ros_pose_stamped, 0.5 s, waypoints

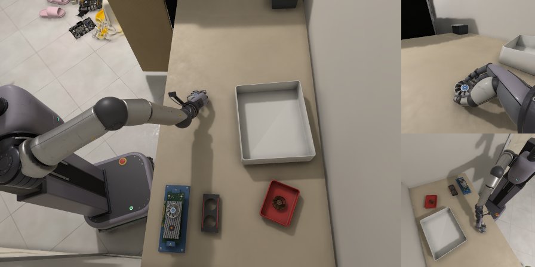R 597 92 11, -8 74 -67, 99 11 0, 26, tips 13 12 104, 13 63 105, 5 37 59, -8 34 53. Base. Camera 540 -505 948, 2 41 -91, 95 -29 -10
pose: {position: {x: 0.5967, y: 0.0919, z: 0.0109}, orientation: {x: -0.610, y: -0.681, z: -0.271, w: 0.302}}
gripper: {position: 0.0257}
thumb: {thumb_x: 0.0131, thumb_y: 0.0116, thumb_z: 0.1044}
index: {index_x: 0.0129, index_y: 0.0630, index_z: 0.1050}
middle: {middle_x: 0.0051, middle_y: 0.0368, middle_z: 0.0594}
ring: {ring_x: -0.0082, ring_y: 0.0341, ring_z: 0.0530}
base: {forward: 0.0000, left: 0.0000, turn_left: 0.000}

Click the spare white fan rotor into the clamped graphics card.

pose: {position: {x: 0.5799, y: 0.0544, z: 0.0756}, orientation: {x: -0.636, y: -0.656, z: -0.282, w: 0.292}}
gripper: {position: 0.0113}
thumb: {thumb_x: 0.0136, thumb_y: 0.0180, thumb_z: 0.1033}
index: {index_x: 0.0132, index_y: 0.0556, index_z: 0.1041}
middle: {middle_x: 0.0051, middle_y: 0.0368, middle_z: 0.0550}
ring: {ring_x: -0.0082, ring_y: 0.0341, ring_z: 0.0497}
base: {forward: 0.0002, left: 0.0000, turn_left: 0.000}
